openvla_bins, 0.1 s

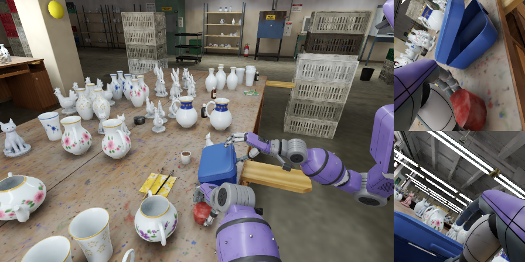R 137 80 826, -76 44 49, -58 -79 -19, 58, tips 15 10 125, 21 83 126, 4 83 125, -12 84 122. L 25 254 693, -34 79 51, 12 58 -81, 65, tips 15 -5 124, 21 -85 125, 4 -85 125, -12 -85 122. Camera 576, 0 -88 -47

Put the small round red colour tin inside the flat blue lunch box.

120 119 124 120 129 116 152 128 128 128 128 128 128 128 128 128 128 128 128 128 128 128 128 128 128 132 129 124 128 128 130 128 127 125 128 128 129 128
